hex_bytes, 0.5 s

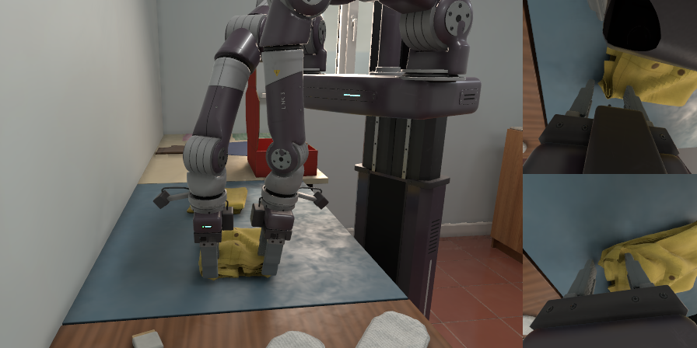R -96 372 739, 1 99 14, -6 -14 99, 53. L 15 370 750, -15 98 12, -13 -14 98, 55. Base. Camera 403, 0 25 97, 100 -1 0

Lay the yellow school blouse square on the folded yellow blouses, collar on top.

7FF7EC8B88268088017057E87EB8C48257E0801697800800800
